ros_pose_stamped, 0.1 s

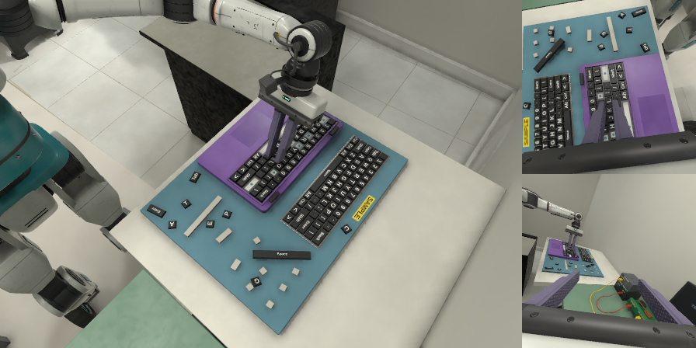R 432 -206 1117, 54 82 -19, 83 -48 29, 128. L 490 438 907, -1 -34 -94, -100 3 0, 16. Base. Camera 747 79 1559, -33 39 -86, 79 62 -2
right_pose: {position: {x: 0.4318, y: -0.2056, z: 1.1169}, orientation: {x: -0.617, y: -0.462, z: -0.600, w: 0.213}}
right_gripper: {position: 0.1280}
left_pose: {position: {x: 0.4896, y: 0.4381, z: 0.9070}, orientation: {x: 0.685, y: -0.708, z: 0.121, w: 0.125}}
left_gripper: {position: 0.0159}
base: {forward: 0.0000, left: 0.0000, turn_left: 0.000}

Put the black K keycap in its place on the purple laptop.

right_pose: {position: {x: 0.4318, y: -0.2056, z: 1.1170}, orientation: {x: -0.617, y: -0.462, z: -0.600, w: 0.213}}
left_pose: {position: {x: 0.4895, y: 0.4371, z: 0.9040}, orientation: {x: 0.685, y: -0.707, z: 0.121, w: 0.125}}
left_gripper: {position: 0.0127}
base: {forward: -0.0002, left: 0.0000, turn_left: 0.000}
